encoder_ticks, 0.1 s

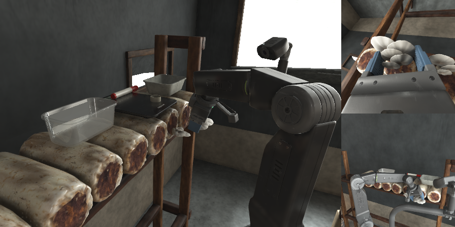R joints 41 -9 109 -4 51 -41, 252 -298 43, 32 -36 -88, 3 93 -37, 73. Camera 33 425 342, 38 -86 -35, -91 -42 3
2515,1946,3290,1998,2633,1578,73

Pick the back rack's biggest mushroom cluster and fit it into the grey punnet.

2524,1936,3295,2004,2635,1566,72
